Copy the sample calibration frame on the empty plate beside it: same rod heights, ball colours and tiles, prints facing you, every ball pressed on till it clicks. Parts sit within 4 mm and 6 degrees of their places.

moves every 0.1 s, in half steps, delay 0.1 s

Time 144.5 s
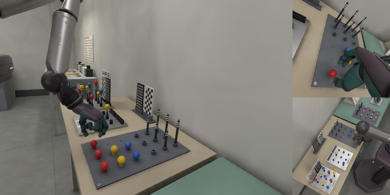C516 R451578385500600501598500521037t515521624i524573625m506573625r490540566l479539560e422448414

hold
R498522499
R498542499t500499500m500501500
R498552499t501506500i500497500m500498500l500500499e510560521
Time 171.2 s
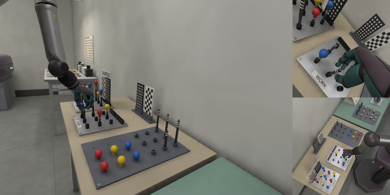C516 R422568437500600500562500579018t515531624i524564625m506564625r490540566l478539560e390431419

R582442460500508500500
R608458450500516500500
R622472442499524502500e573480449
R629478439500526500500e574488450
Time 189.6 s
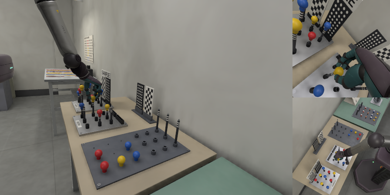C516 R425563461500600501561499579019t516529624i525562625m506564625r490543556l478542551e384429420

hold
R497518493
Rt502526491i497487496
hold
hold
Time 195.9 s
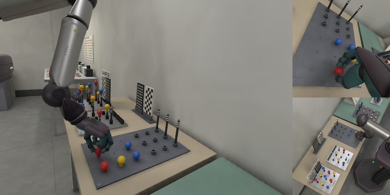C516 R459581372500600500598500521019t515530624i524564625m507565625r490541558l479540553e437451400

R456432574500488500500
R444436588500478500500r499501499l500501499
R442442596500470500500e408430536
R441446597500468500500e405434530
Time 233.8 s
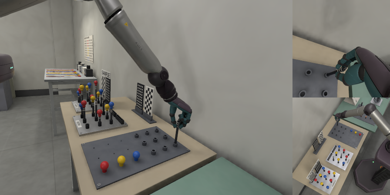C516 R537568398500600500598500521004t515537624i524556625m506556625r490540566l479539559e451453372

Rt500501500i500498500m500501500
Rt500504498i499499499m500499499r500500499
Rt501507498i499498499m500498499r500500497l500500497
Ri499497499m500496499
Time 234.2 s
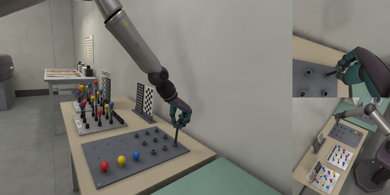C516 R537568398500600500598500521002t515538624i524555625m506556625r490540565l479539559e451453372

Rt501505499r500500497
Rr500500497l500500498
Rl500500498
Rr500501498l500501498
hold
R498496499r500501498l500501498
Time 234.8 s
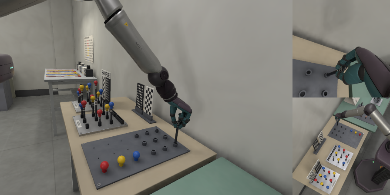C516 R537568398500600500598500521002t515538624i524555626m507555625r490541560l478540554e451453372

R498478499m499498499r500501499l500500499
R494458498t500504499i500498499
R472438503t500503499r500500501l501500501
R441432510500498500500m500499499l501500502
R409440520500490500500t500502499r500500502
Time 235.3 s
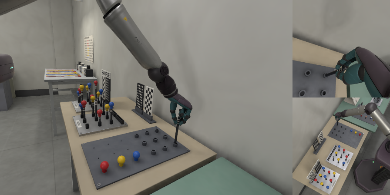C516 R534561399500600500598500521002t515538624i524555625m506555625r490541560l479540554e448444373

R386450527500482500500r500500502
R371462527500478500500l500499501
R369468528500474500500i499499500m500499500
R366472528499474502500
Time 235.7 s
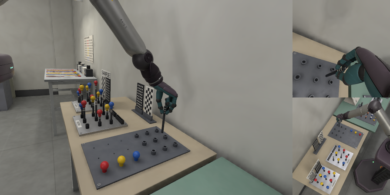C516 R516553403501600500595499530002t515538624i524555625m506555625r490541562l479540556e437430375

R367476527499474502500r500500501l500500501
R366478528499474502500e439446518
R364480527502474501500e439452518
R364482527502474501500i500498499
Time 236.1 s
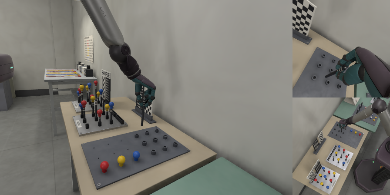C516 R493549408501600500589500545002t515538624i524555626m506555625r490541563l478540557e427420379

R364484527501474503500t500502500
R366484528499474502500
R366486528499474502500
R364488527500474500500
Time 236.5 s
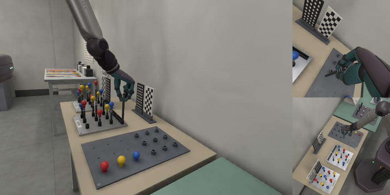C516 R470546414500600500581500558002t515537625i524555625m506555625r490541563l478540557e416413382

R364492527500474500500
R364494527502474501500
R367500527499474502500
R382506522499474502500
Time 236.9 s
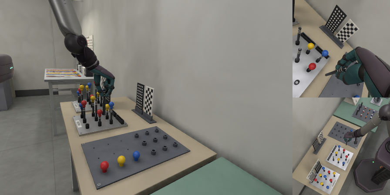C516 R447545419501600500572499570002t515537625i524555625m506555625r490541563l478540557e405409386

R403512519500474500500
R436518511502482501500
R463520505
R486514500
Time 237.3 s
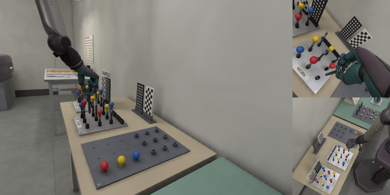C516 R431547423501600500562500579002t515537625i524555625m506555625r490541563l478540557e401410391

R494508498
hold
hold
hold
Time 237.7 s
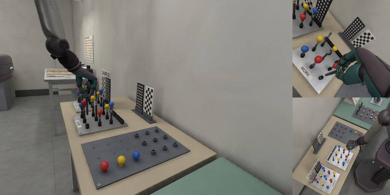C516 R430549423500600500561500579002t515537625i524555625m506555625r490541563l478540557e402411392

R499524494
R497550493
R497564493
R499556494
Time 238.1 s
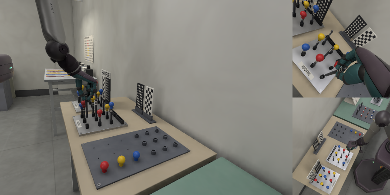C516 R430555422500600500561500579002t515537625i524555625m506555625r490541563l478540557e406416398

R500542496
R500532496
R498530499
R500530500
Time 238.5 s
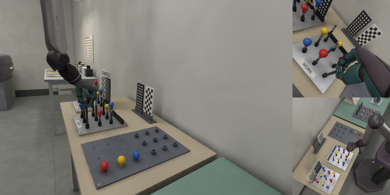C516 R430562422500600500561500579002t515537625i524555625m506555625r490541563l478540557e410423403

R497528501
R500522500
R498512499
hold
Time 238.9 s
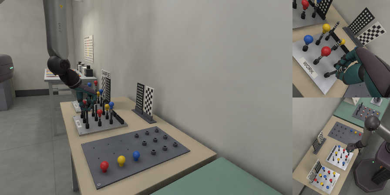C516 R430567423500600500561500579002t515537625i524555625m506555625r490541563l478540557e412428406

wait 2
Rt500501500i500499500
Rt500501500i500499500m500499500
Rt500498500i500502500m500502500
Rt500496500i500505500m500505500
Rt500492500i500509500m500509500r500500501l500500501
Rt500494500i500507500r500500502
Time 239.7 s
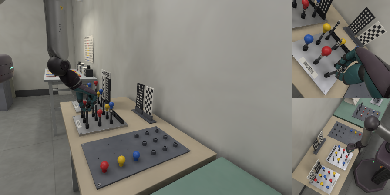C516 R430567423500600500561500579008t515535625i524558625m506558625r490541563l478540557e412428406

Rm500504500l500500502
hold
Rr500499501
hold
Rr500499501
R499498497
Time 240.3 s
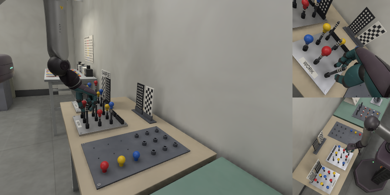C516 R430567423500600500561500579018t515530625i524564625m506563625r490540566l478540559e412428406

R499488497
R499468497
R505446489t500491500i500509500m500510500
R512432474e475432442
R528438449500506500500
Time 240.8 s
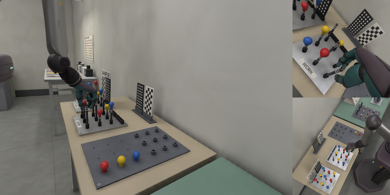C516 R430561422500600500561500579026t515526625i524568625m506568625r490540566l478540559e409420401

R544464419500516500500
R558492397500526500500
R566512385500532500500
R568520385500534500500
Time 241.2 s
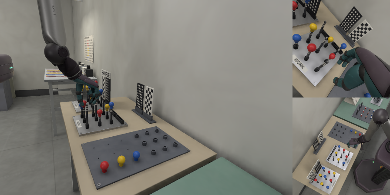C516 R438555409500600500569500573037t515521625i524573625m506573625r490540566l478540559e415417391

R566526385500534500500
R566530385500534500500
R566532385500532500500
R566536385500534500500e569544459
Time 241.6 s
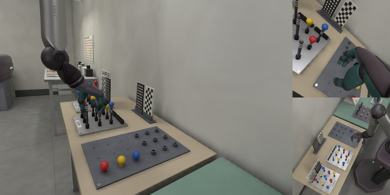C516 R450560390500600500582500557037t515521625i524573625m506573625r490540566l478540559e427423384

R565538387500534500500e566548459
R564542389498534499500
R561546392498532499500
R556550401498532499500
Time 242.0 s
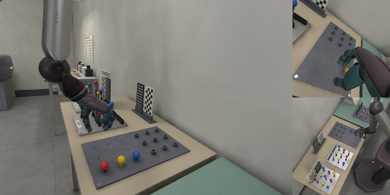C516 R461567371500600500592500540037t515521625i524573625m506573625r490540566l478540559e439431376

R547550414500534500500
R534544439500528500500
R518538464
R508526484
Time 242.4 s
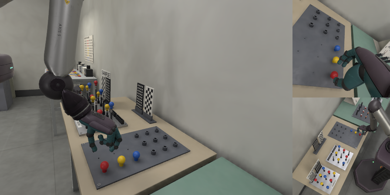C516 R469575357500600501597500523037t515521625i524573625m506573625r490540566l478540559e446440371

hold
hold
R498500499
hold
hold
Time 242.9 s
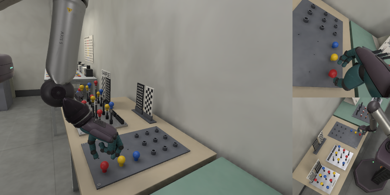C516 R470578356500600500598500522037t515521625i524573625m506573625r490540566l478540559e447442371

hold
R497520498
R496540500t500503500
R496552500t500502500i500498500m500498500
R500544500
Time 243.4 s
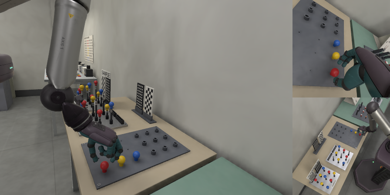C516 R469583356500600500598500522035t515523625i524572625m506573625r490540566l478540559e449448371

R498528499
hold
hold
Rt500506500i500495500m500495500
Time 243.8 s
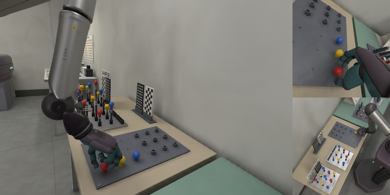C516 R469587356500600500598500522033t515523625i524571625m506571625r490540566l478540559e451452371

hold
Rt500506500i500495500m500495500
Rt500506500i500495500m500495500
Rt500501500i500499500m500495500
Rt501507498i499497499m500498499
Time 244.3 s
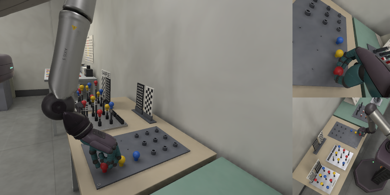C516 R469587356500600500598500522022t515528625i524565626m506566626r490540566l478540559e451452372

Rt502517495i498493498m500494497r500501498l501500498
Rt503526490i498489496m500490495r500500497
Rt502526490i498488496m500488495l501501497
Ri498486496m500487495r500500497
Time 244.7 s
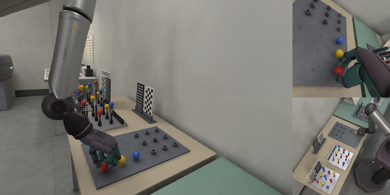C516 R469587356500600500598500522020t515531624i524565625m506566625r490540563l479540557e451452372

Rr500500497l500500498
Rl500500498
Rr500500497l500500498
hold
R498496499r500501497l500501498
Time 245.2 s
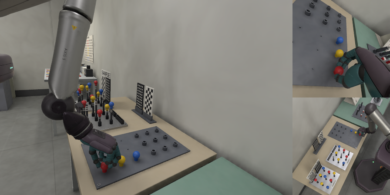C516 R469587356500600500598500522020t515530624i524565626m506566625r491540560l479540554e451452371

R498480499
R496460507
R490442531r499501498l500501498
R481436564
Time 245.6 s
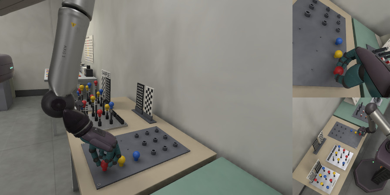C516 R469583356500600500598500522020t515530624i524565626m506566625r491541558l479541552e449446372

R472438593500494500500e438432567
R468440610500486500500r500502499e431434572
R465446618500478500500
R464448620500476500500
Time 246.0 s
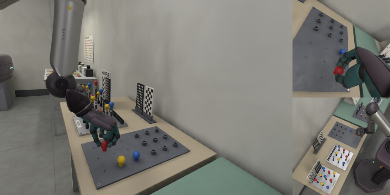C516 R465572372500600500597500526019t515531624i524565626m506566625r490542556l478542551e437434384

R464452620500476500500
R464452620500476500500
R463454621500476500500
R463456621500476500500
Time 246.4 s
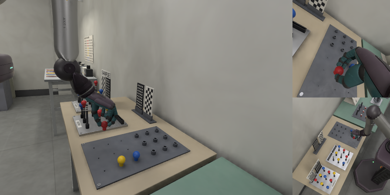C516 R459564393500600500592500540019t515531624i524565626m506566625r490543556l478542551e424425392

R463458621502476501500
R465458622502478501500
R465460622502478501500
R464460624500476500500
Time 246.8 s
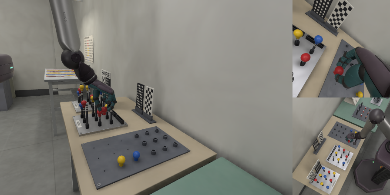C516 R453557414500600500586500552019t515531624i524565626m506566625r490543556l478542551e411419397

R462462623500476500500
R462464623501476498500
R464466624501478498500
R464468624501476498500
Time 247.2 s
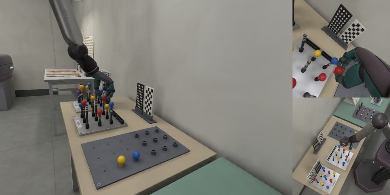C516 R447551436500600500577500563019t515531624i524565626m506566625r490543556l478542551e401416401

R464470624500476500500
R463472621502476501500
R466482609502476501500
R473490592502478501500
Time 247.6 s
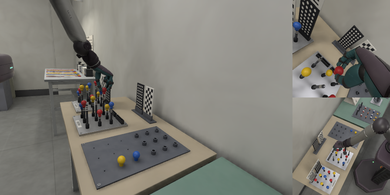C516 R441546458500600500568500574019t515531624i524565626m506566625r490543556l478542551e395417405

R480504561
R490512534500492500500
R494512513
hold
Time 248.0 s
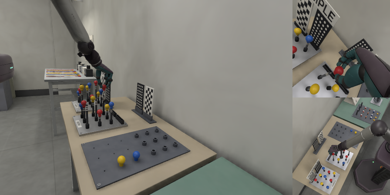C516 R438547468500600500561500579019t515531624i524565626m506566625r490543556l478542551e396420408

hold
hold
R498514496
R496528495
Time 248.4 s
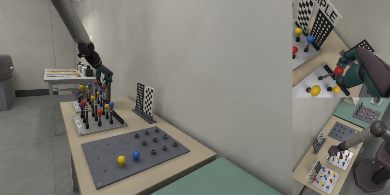C516 R438548469500600500561500579019t515531624i524565626m506566625r490543556l478542551e396421409

R496534495
R497526498
R499514497
hold
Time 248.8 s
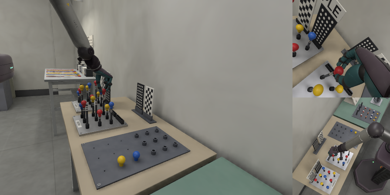C516 R438553469500600500561500579019t515531624i524565626m506566625r490543556l478542551e397424412

R499500497
hold
Rt502524491m499486494
hold
R499506497
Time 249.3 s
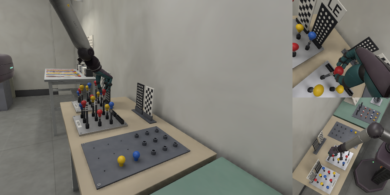C516 R438553469500600500561500579019t515530624i524565626m506565625r490543556l478542551e397424412

R499514497
R499518497
R499522494
hold
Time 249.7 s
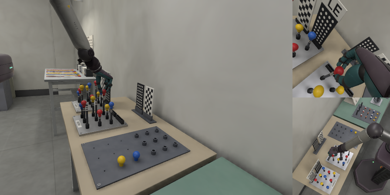C516 R438554469500600501561499579019t515530624i524564625m506565625r490543556l478542551e398425413

R497520493m500488496
Rt503526491
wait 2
R498508492t501513496i499494498m500494498
R498498492t500499500i500499500m500499500
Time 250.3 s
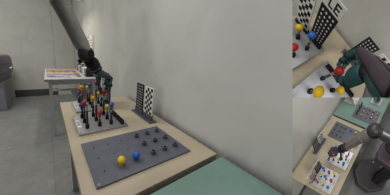C516 R438555469500600501561499579020t515530624i524565625m506565625r490543556l478542551e397426413

R497498493t500498500i500502500m500502500
R497498493t500496500i500504500m500504500
Rt500493500i500508500m500508500r500499502l500499501
R499494494t500492500i500508500m500508500r500496503l501497503
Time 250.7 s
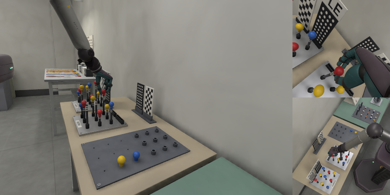C516 R438555469500600500561500579028t515525624i524569625m506569625r490543556l478542551e397425412

R500474496t500495500i500504500m500504500r500499505l500499504
R504456490r500499504l500499503
R518448464r500500507l500499506
R538454432501502498500r500499505
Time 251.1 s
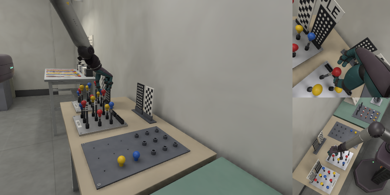C516 R439549467500600500561500579038t514520624i524573625m506574625r490541562l478540555e397421408

R557474399500510500500r500500504
R568492385500518500500r500500502
R571510377500524500500
R571518377500524500500
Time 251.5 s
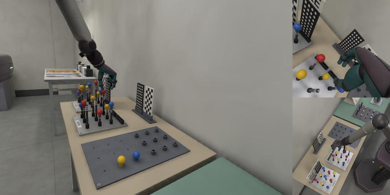C516 R450546449500600500567500574038t514520624i524573625m506573625r490540566l478539559e405416398

R569524376500526500500e554506463
R571528377500526500500e557512465
R571532377500526500500e559518467
R570536379500526500500
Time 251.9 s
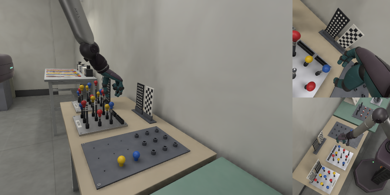C516 R462551428500600500578500563038t514520624i524573625m506573625r490540566l478539559e415417391

R570536379500526500500
R568538378500526500500
R569540380500526500500
R569544380500526500500
